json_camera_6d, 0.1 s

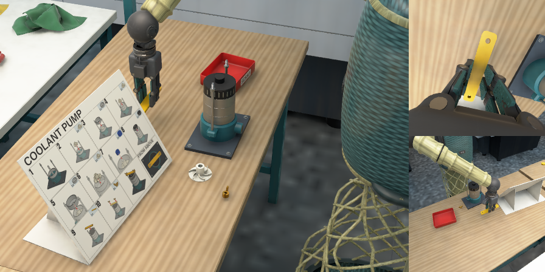R -166 -116 1837, 0 79 61, 95 19 -25, 26. Camera 1131, 0 -79 -61
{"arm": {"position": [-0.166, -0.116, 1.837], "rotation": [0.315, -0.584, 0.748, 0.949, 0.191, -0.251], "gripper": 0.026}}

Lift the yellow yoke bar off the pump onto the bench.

{"arm": {"position": [-0.172, -0.081, 1.866], "rotation": [0.315, -0.584, 0.748, 0.949, 0.196, -0.247], "gripper": 0.000}}
